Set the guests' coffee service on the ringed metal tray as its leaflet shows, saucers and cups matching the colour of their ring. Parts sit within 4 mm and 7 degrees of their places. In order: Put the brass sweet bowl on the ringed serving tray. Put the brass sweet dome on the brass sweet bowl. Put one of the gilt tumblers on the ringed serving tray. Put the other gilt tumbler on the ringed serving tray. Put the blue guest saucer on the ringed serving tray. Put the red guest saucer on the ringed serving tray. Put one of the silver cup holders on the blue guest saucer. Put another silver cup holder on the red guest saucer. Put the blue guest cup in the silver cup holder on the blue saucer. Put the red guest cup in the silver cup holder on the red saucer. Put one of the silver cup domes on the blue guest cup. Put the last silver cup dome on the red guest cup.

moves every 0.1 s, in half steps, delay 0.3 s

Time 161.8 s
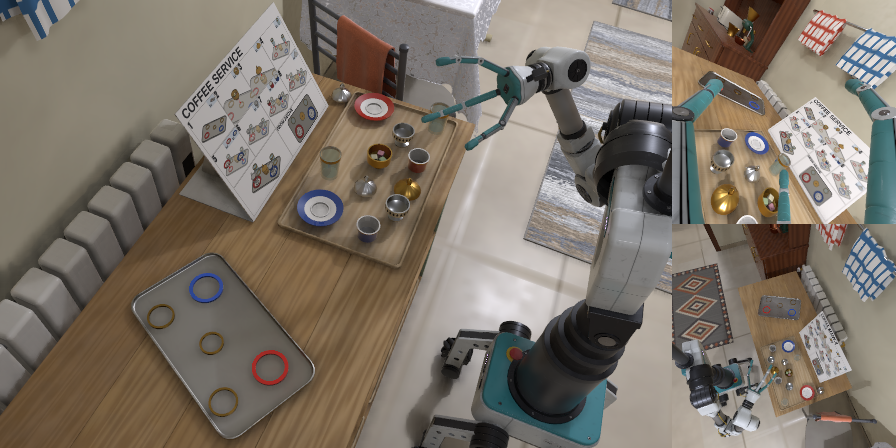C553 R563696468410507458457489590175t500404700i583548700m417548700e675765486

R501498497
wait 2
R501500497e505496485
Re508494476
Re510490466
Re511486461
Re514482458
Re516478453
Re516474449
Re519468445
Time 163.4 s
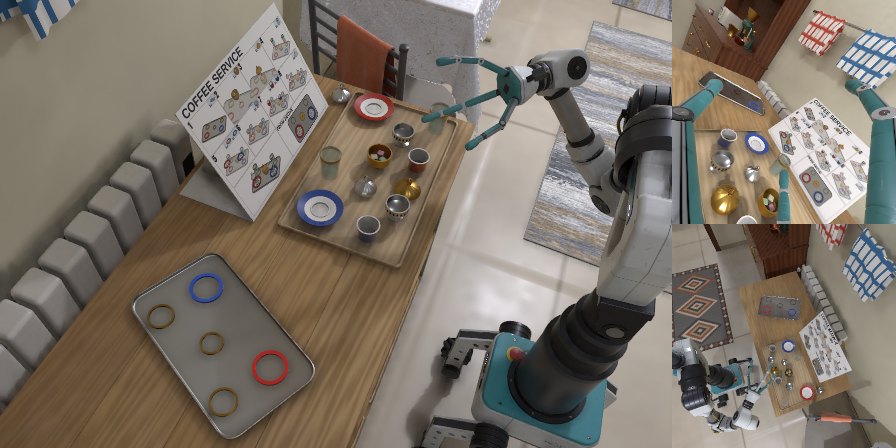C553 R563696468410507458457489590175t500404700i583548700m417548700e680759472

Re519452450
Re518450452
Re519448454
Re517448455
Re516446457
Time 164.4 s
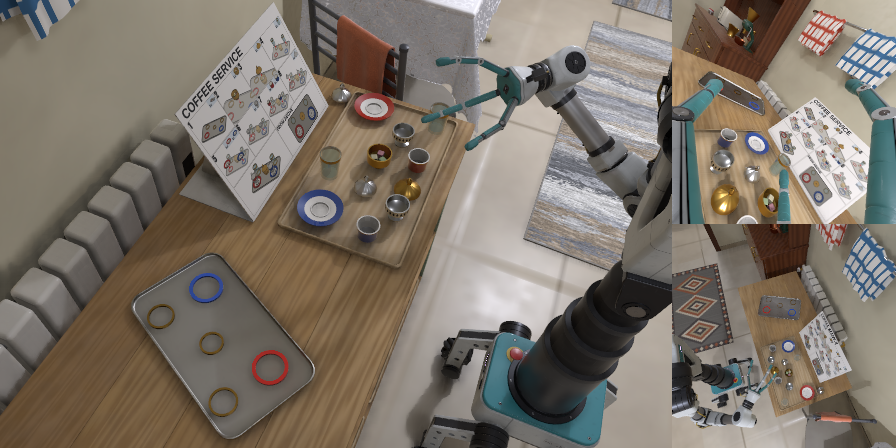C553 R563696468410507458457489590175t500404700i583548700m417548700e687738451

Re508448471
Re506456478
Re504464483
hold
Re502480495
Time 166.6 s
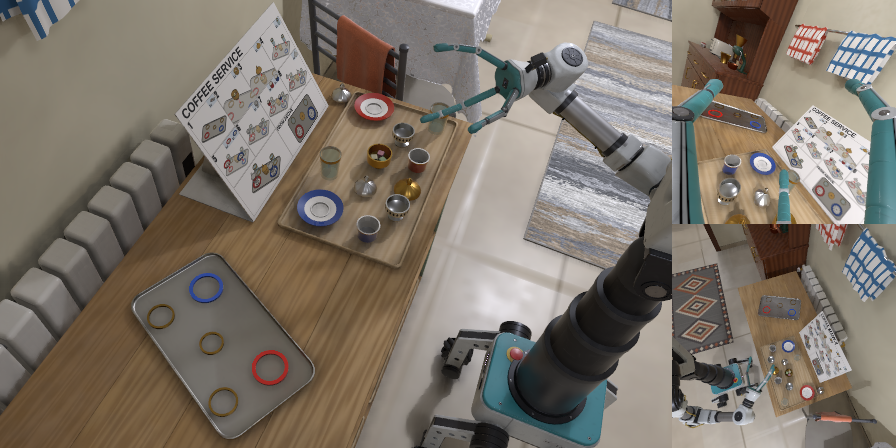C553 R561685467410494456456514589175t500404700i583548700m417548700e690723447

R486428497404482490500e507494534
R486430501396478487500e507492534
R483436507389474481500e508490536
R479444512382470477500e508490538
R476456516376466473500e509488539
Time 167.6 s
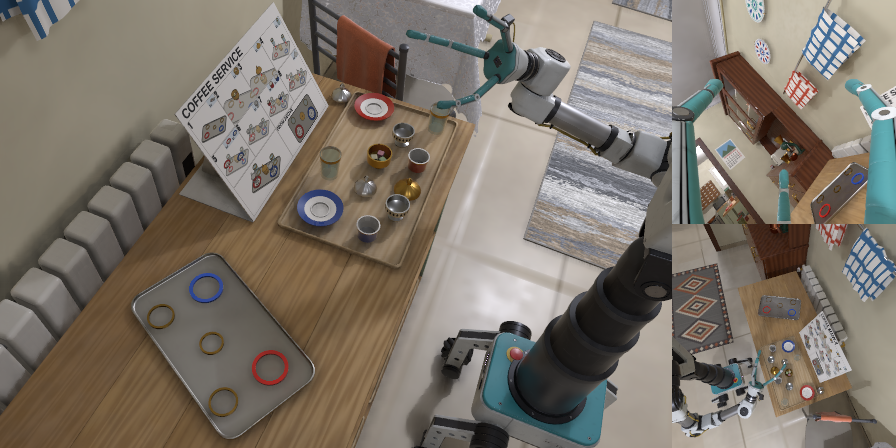C553 R554660470415459466460591488175t500404700i583548700m417548700e693720462

R446572527341458444500e513482540
R445594534331462441500e512482536
R450614541326468439500
R457624545327478441500
R471624546336486444500
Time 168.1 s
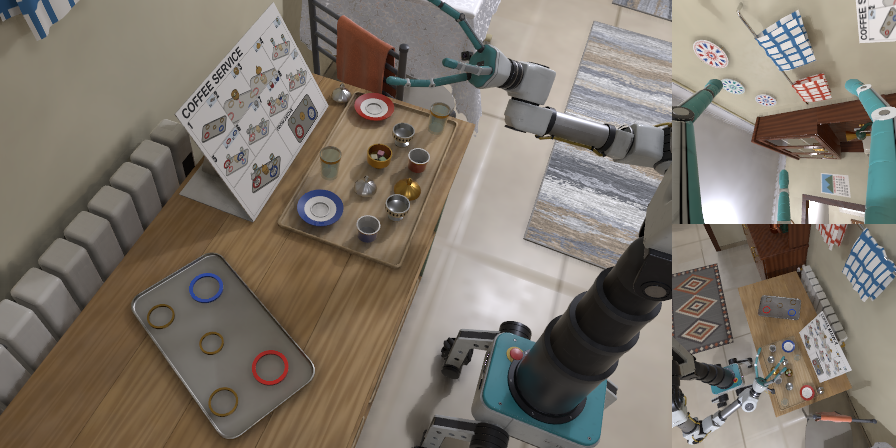C553 R545666476411460480497549413175t500404700i583548700m417548700e694717469

R484614541349494449500e509500490
R496602534362498455500e507504480
R504588522370498458500e504508473
R509578507375496461500e501508476
R514570492377492460500e497506488
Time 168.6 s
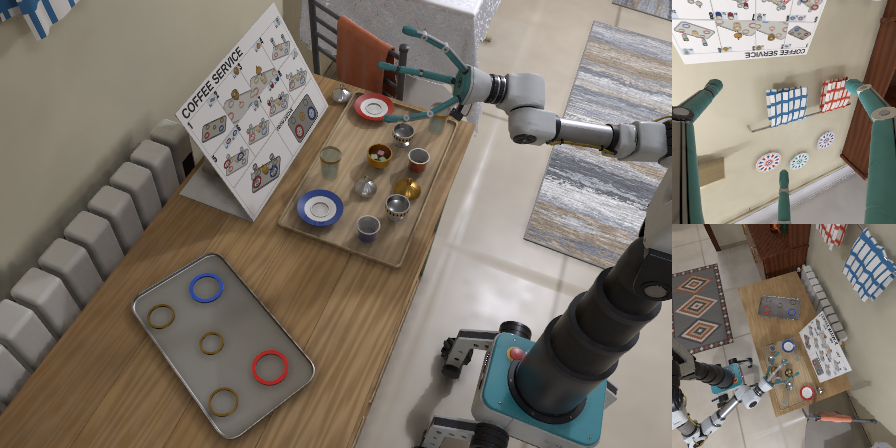C553 R536690486401486498510441420175t500404700i583548700m417548700e696716472

R517564483376490458500e495502504
R519556478377488454500e492496523
R522544479383490453500e489490539
R523534482393494452500e489484549
R525526486406498453500
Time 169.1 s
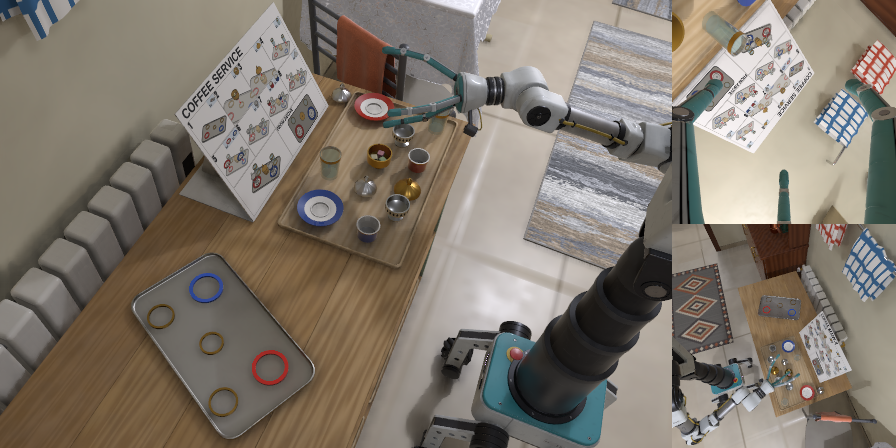C553 R538710488401515494485401501175t500404700i583548700m417548700e695717468

R527520492417500453500
R526514496429502455500
R527510498436502456500
R526506501444504460500
R525502499451504463500
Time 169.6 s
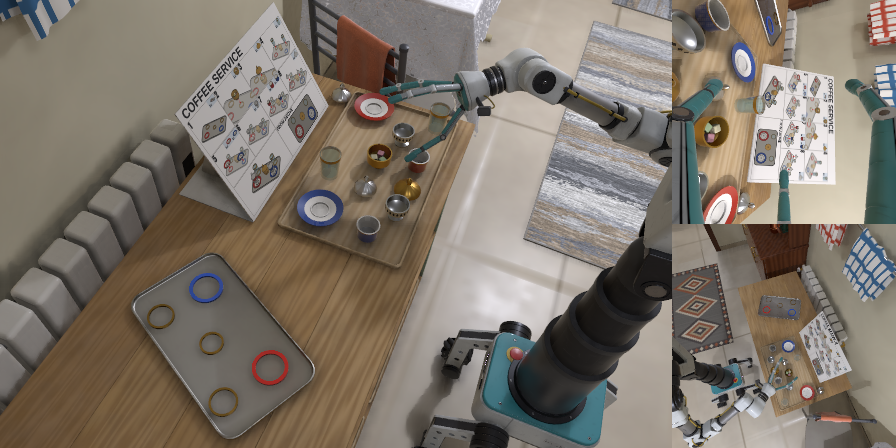C553 R543718484410534474457432560175t500404700i583548700m417548700e693715476

R523498499459506467500
R523498499464506469500
R521498498470506473500
R517496500474504478500
R513496499481504484500
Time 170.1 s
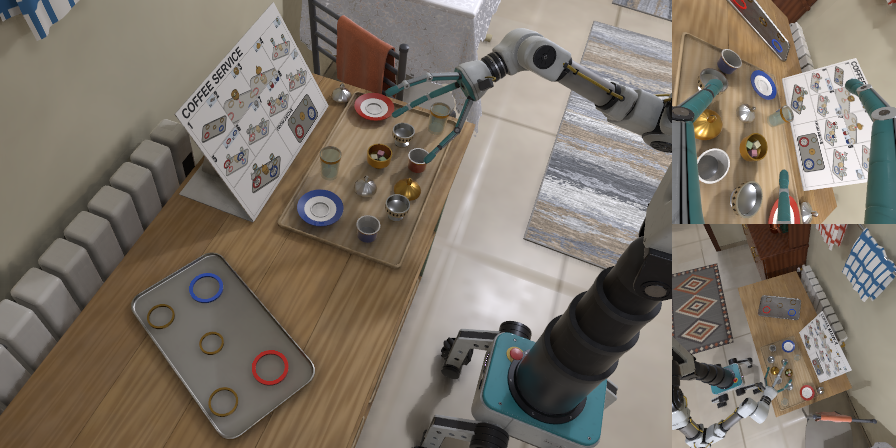C553 R548720484419545463447470579175t500404700i583548700m417548700e691712483

R511496500487502488500
R507496497
R505496496496500495500
hold
R501498497
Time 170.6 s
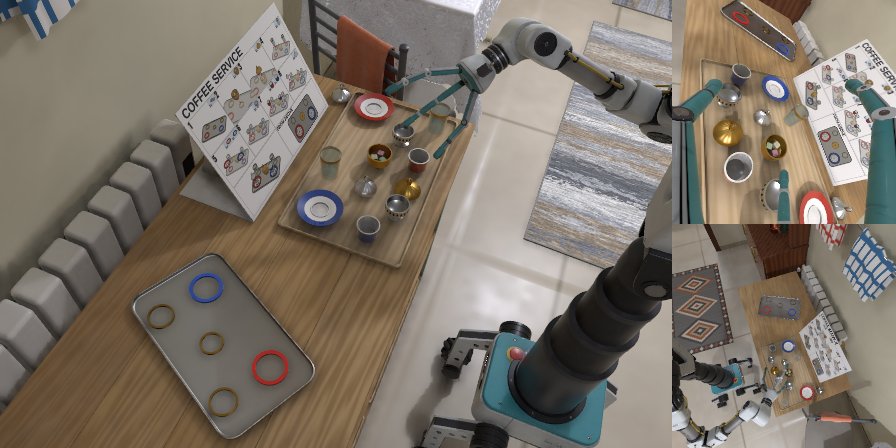C553 R552720484424549458447490584175t500404700i583548700m417548700e690710487

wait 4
R500496496
hold
R502494495
hold
hold
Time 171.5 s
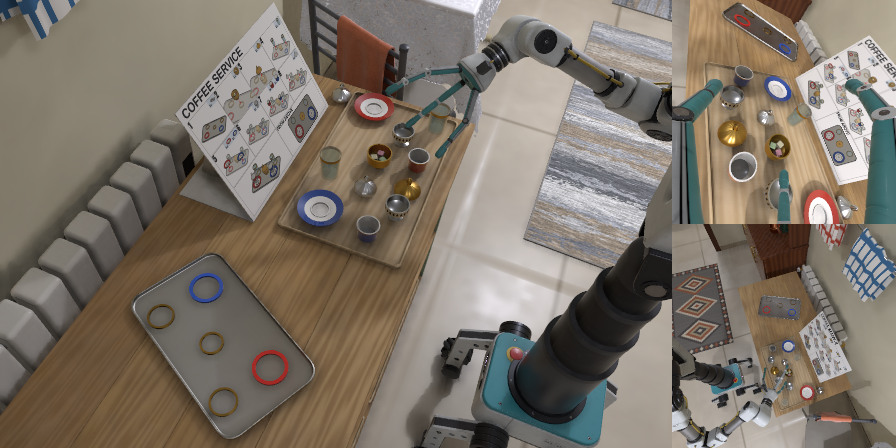C553 R552720484425550457446492584175t500404700i583548700m417548700e690710487

R501498497
hold
Rt500501500i499500500m501500500
R497502499502500499500t500507500i494497500m506497500
R494508502504500499500t500512500i490494500m510494500
R490518508507498495500t500511500i490494500m510494500
R486524514512496491500t500511500i491494500m509494500
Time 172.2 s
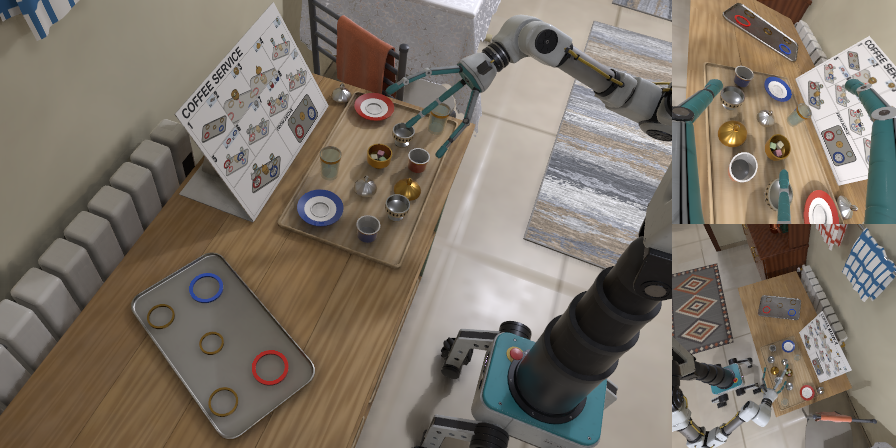C553 R552720484425550457446492584175t500405700i583548700m417548700e690710487

R481530518519494488500t500511500i490494500m510494500
R478534520525492486500t500511500i491495500m509495500
R476540520530490484500t500511500i490495500m510495500
R474540521537488484500t500511500i490495500m510495500
R476540520537488485500t500511500i490494500m510494500
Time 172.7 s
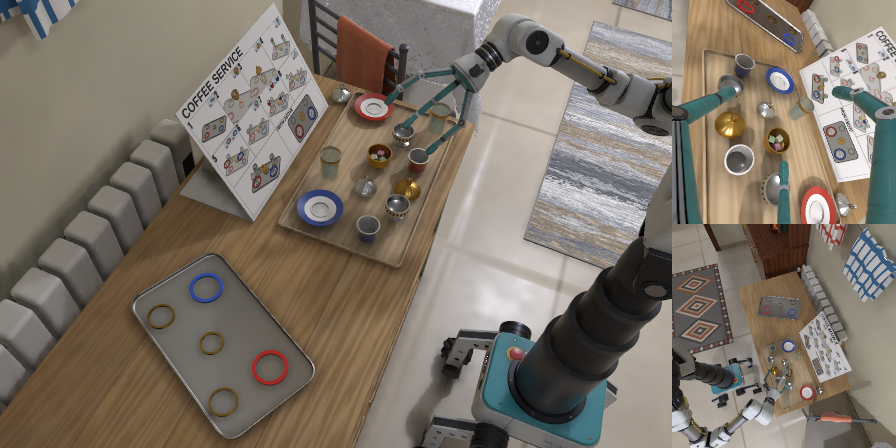C553 R550725486428556459444489582139t500424700i566538700m434538700e687709490

R477538518539488489500t500511500i491494500m510494500
R480536514534488493500t500511500i490494500m510494500
R483530511531490497500t500511500i490494500m510494500
R486526508523492498500t500502500i497498500m503498500
R489522504516494498500t500514498i483490498m517490498
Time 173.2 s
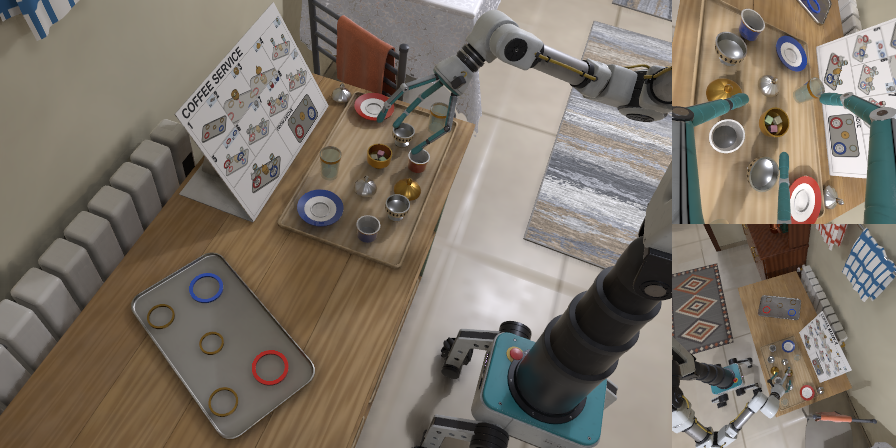C553 R545734492437572470436474572101t500444700i550529700m451529700e678706498

R494514500511496500500t500503500i497499500m502499500
Rt500512499i486492499m513492499
R499502496t500496501i506503501m494503501
hold
hold
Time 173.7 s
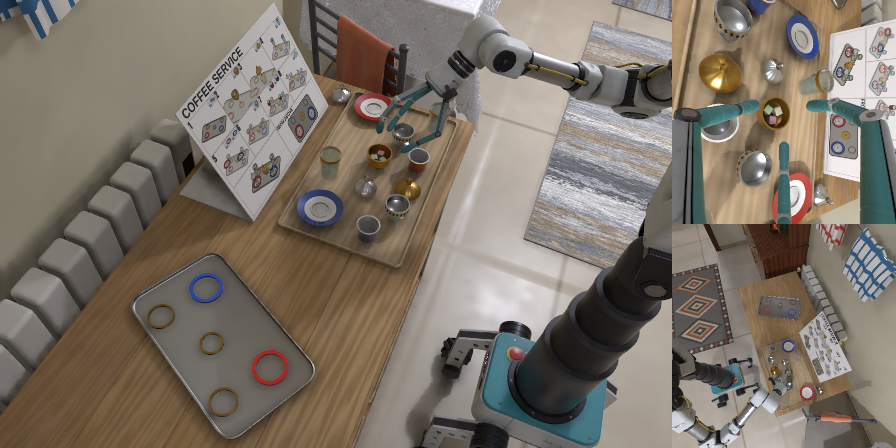C553 R543739493439576475432467566074t500455699i537521699m463522699e675706499

hold
R492508495499500498500
R482520492
R472532489
R469536486
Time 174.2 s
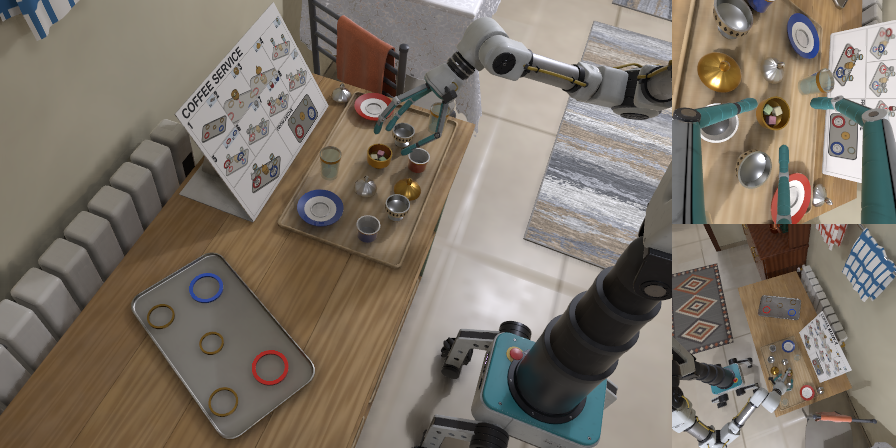C553 R543740493439576476432467566082t500453700i541523700m459524700e675706498

R471534486
R473528487
R479522489
R486518491
R489512494
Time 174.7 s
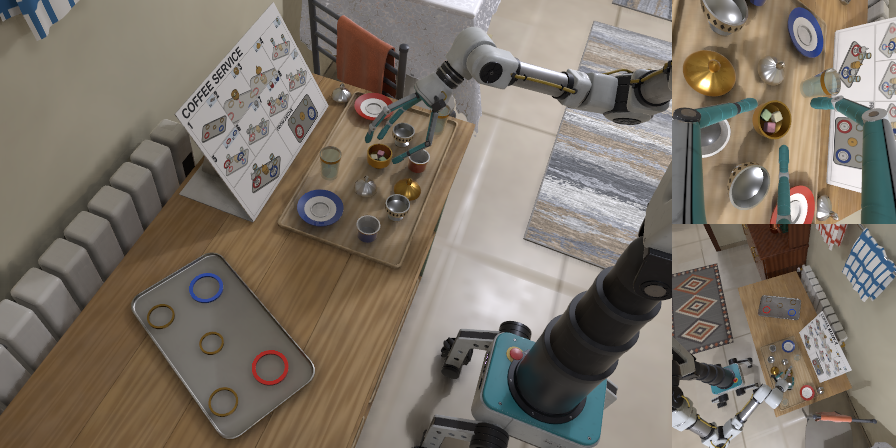C553 R537746491440576475432468566082t500453700i541523700m459524700e670708496

R493508494
R496504495
R499502496
hold
Rt500503500i497499500m503499500
